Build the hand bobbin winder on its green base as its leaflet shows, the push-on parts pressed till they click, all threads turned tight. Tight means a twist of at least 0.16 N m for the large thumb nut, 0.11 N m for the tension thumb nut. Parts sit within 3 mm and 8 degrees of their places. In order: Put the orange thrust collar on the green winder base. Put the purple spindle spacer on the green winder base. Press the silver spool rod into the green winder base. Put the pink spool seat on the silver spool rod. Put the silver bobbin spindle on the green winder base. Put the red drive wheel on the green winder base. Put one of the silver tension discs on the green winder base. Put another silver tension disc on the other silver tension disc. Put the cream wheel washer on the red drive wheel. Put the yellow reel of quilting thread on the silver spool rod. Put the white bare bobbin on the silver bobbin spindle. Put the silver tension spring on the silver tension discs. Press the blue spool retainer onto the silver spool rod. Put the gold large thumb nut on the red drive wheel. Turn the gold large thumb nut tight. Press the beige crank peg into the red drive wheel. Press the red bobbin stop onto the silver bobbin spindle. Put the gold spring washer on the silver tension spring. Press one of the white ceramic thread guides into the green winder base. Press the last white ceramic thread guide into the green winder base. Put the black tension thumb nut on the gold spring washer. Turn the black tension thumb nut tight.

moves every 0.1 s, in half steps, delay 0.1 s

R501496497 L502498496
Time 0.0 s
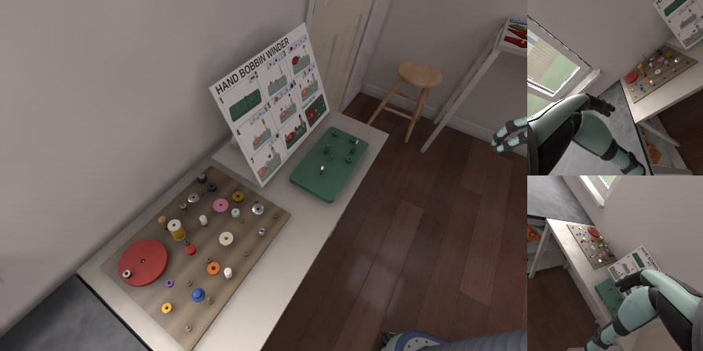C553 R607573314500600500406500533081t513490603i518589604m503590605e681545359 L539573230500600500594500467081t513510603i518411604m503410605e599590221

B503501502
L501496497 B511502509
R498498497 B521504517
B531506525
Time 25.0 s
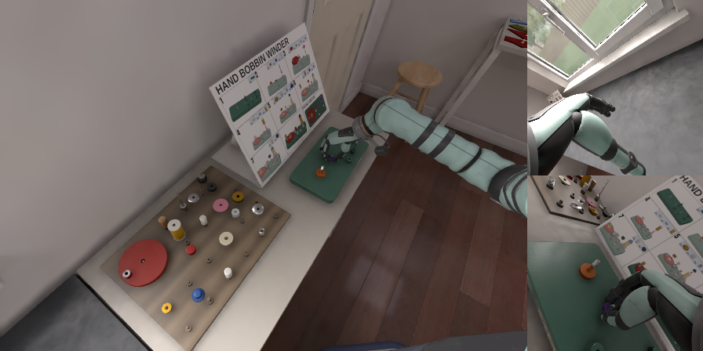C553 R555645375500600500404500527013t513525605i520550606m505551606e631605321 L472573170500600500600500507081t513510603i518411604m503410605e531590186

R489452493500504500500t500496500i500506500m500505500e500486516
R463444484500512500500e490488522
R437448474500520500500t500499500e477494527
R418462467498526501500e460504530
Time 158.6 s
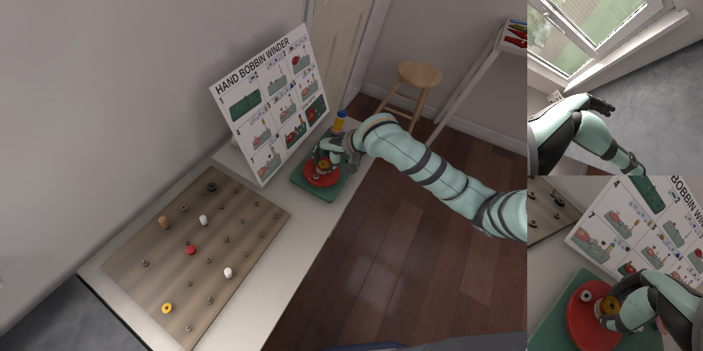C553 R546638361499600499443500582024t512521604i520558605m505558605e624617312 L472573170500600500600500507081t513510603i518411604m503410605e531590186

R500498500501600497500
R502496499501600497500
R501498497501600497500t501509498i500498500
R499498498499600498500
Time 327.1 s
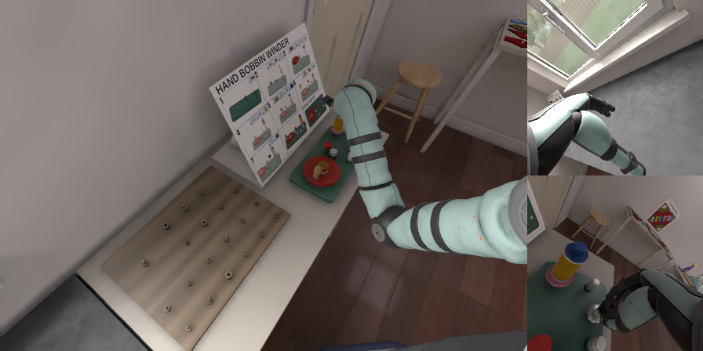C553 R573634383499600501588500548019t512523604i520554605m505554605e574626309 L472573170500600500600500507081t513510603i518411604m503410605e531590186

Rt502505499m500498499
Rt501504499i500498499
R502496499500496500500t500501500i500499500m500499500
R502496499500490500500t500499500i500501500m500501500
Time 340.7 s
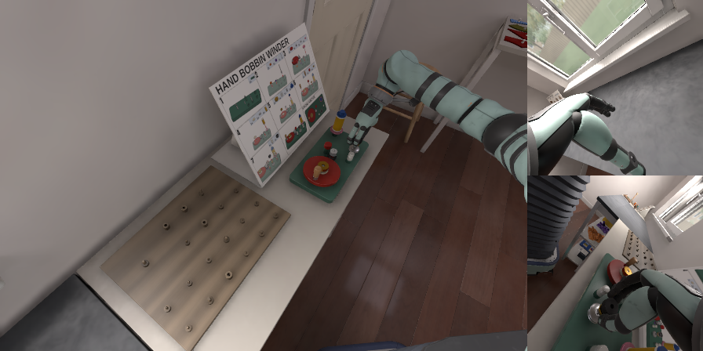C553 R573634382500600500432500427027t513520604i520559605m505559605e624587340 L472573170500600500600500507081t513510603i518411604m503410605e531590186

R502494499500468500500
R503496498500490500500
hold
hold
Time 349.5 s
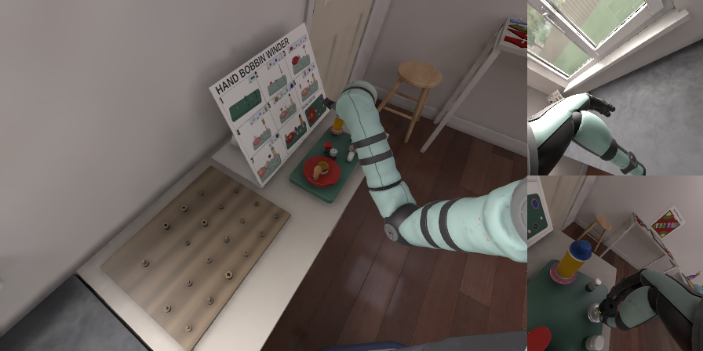C553 R573633382500600500583500555019t513524605i520555605m505555605e582626311 L472573170500600500600500507081t513510603i518411604m503410605e531590186

R502496499500498500500t502507498i500497499m500497499
R502496499500484500500t500503500i500499500m500499500
R502498499500466500500t499500500i500501500m500501500e538504494
R503496501500440500500t500499500i500501500m500502500
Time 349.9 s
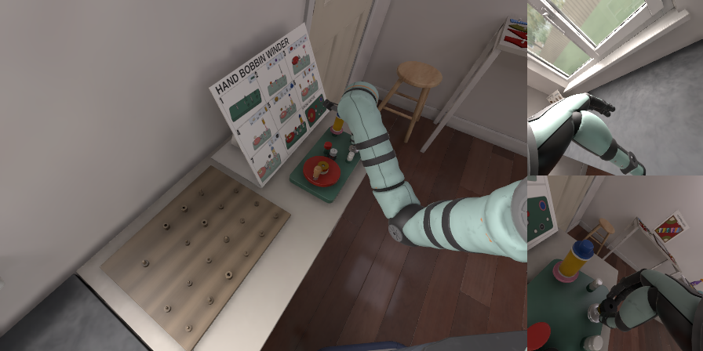C553 R573633382500600500578499562020t513523605i520556605m505555605e584626311 L472573170500600500600500507081t513510603i518411604m503410605e531590186

R503496501500416500500t500498500i500502500m500502500
R503498498498406501500t500498500i500503500m500502500e662462508
R505496497499404503500t500498500m500502500
R503496498499404503500i500501500m500501500
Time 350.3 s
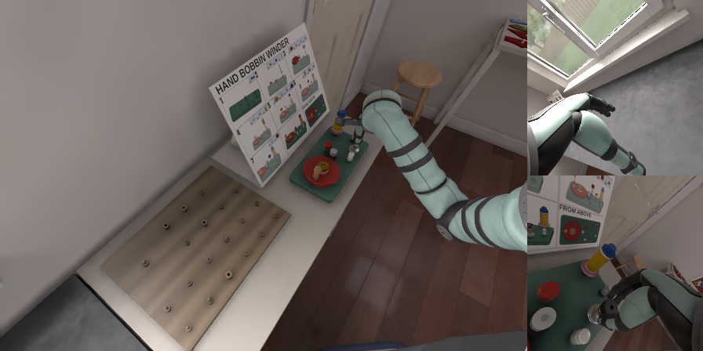C553 R573634383501600500526499596025t513520605i520558605m505558605e610623311 L472573170500600500600500507081t513510603i518411604m503410605e531590186

R501496497498404504500t500499499
R501496497498402504500e582442501
R503496498499404503500
R504494500499404503500m500501500e543450514
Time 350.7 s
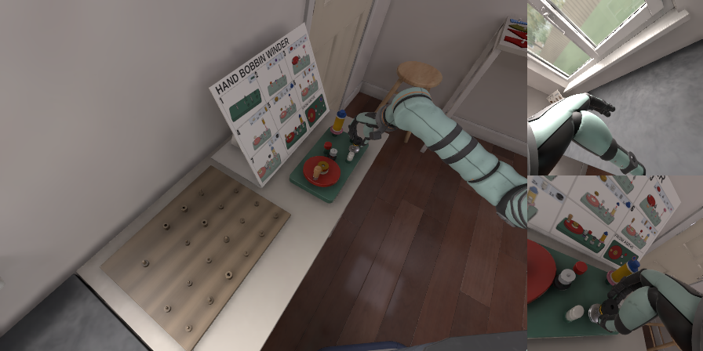C553 R573634382501600500454501589027t513519604i520559605m505559605e634609313 L472573170500600500600500507081t513510603i518411604m503410605e531590186

R503494501499404503500
R504496500499404503500e508462534
R503496498499404503500
R500496500499404503500e477474553
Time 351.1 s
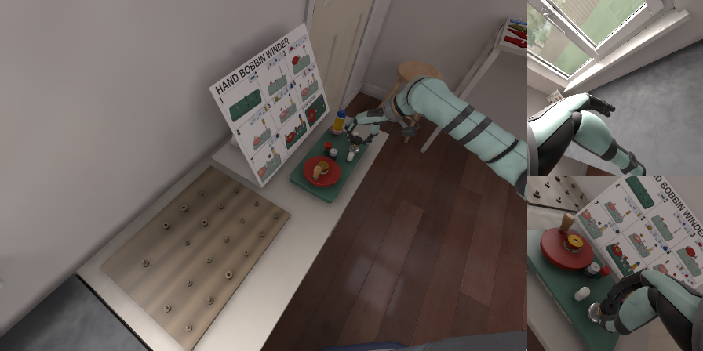C553 R573634382501600500406501535028t513519604i520559605m505559605e640599319 L472573170500600500600500507081t513510603i518411604m503410605e531590186

R500496500498404501500
R500494500498404501500
R502494499498404501500
R502496499500404500500e439470563
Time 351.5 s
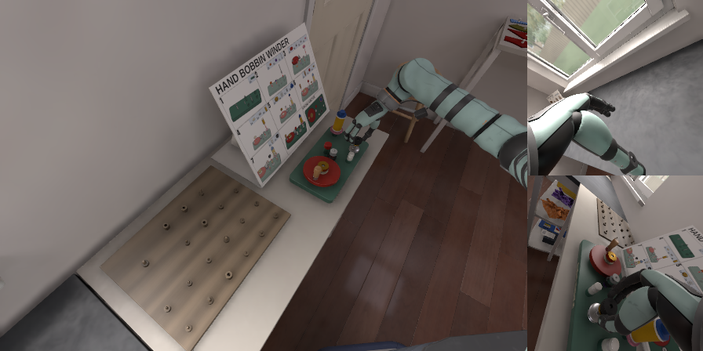C553 R573634383500600500407500463028t513519604i520559605m505559605e633592331 L472573170500600500600500507081t513510603i518411604m503410605e531590186

R501496497500406500500
R501494497500422500500
R502494499499442498500
R502494499499468498500
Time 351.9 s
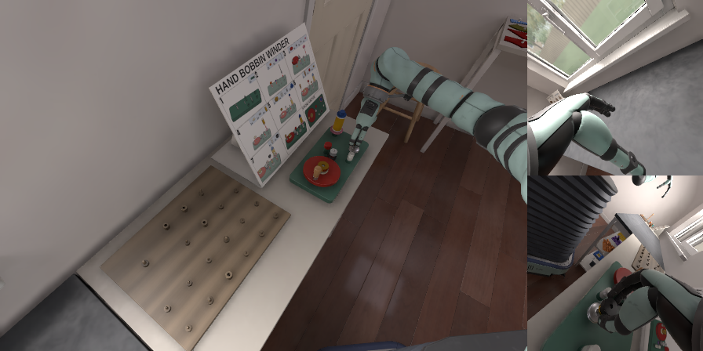C553 R573634383499600500447500415028t513519604i520559605m505559605e622586342 L472573170500600500600500507081t513510603i518411604m503410605e531590186

hold
R503496498
hold
hold
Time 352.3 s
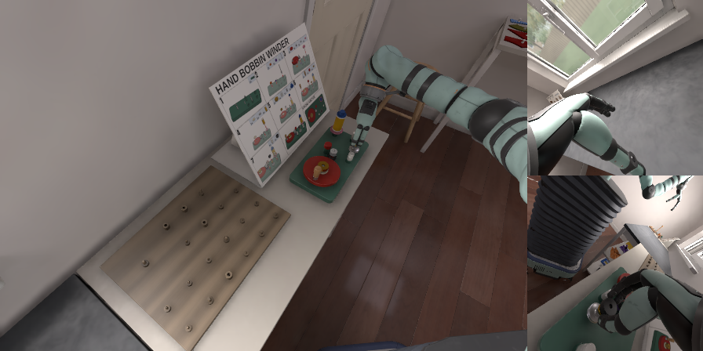C553 R573633383500600499455500411028t513519604i520559605m505559605e619584344 L472573170500600500600500507081t513510603i518411604m503410605e531590186

hold
R501496497500502500500t500504500i500496500m500496500
R501496497500504500500
R503496498501508502500t500504500m500496500
R503496498501516502500m500499500
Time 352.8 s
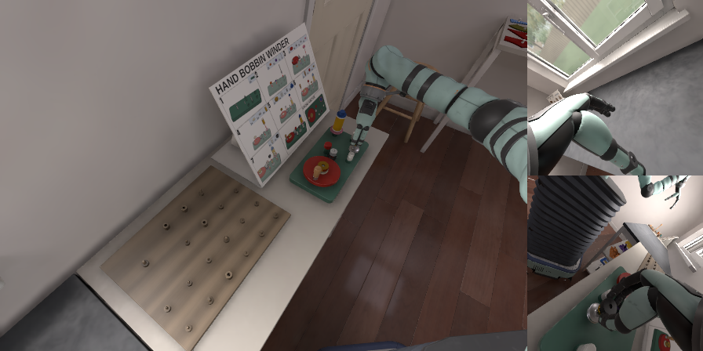C553 R573633383500600499453500412022t513522604i520556605m505556605e619584344 L472573170500600500600500507081t513510603i518411604m503410605e531590186

R502498499500532500500t501510497i499494498m500496498
R502498499500550500500t502517495i499491497m500493497
R501496497500572500500m500493497e541532460
R501496497500592500500t502517494i499490497m500492497
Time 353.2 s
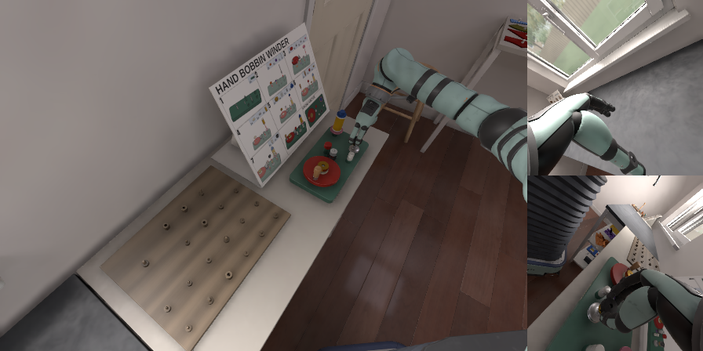C553 R573634383500600500428500430018t513524604i520555605m505555604e624586341 L472573170500600500600500507081t513510603i518411604m503410605e531590186

R502496496500602500500t502519494
R502496496501602502500i498490497e550536431
R501496497501602502500t503519493m499492497
R501496497501602502500t504518494e534528439
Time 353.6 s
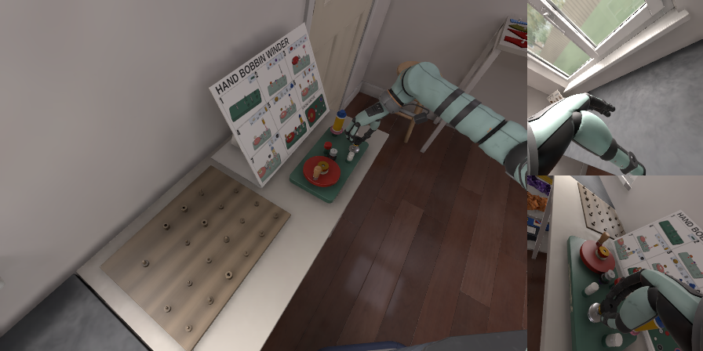C553 R573634383501600499400501500018t511524604i520554605m505554604e636594328 L472573170500600500600500507081t513510603i518411604m503410605e531590186

R501496497503602501500e520530447
R501496497502602499500t504517495i499491498m500493498
R499496498501602502500t503516495m500494498e489538469
R499496498501602502500t503515495i499492497
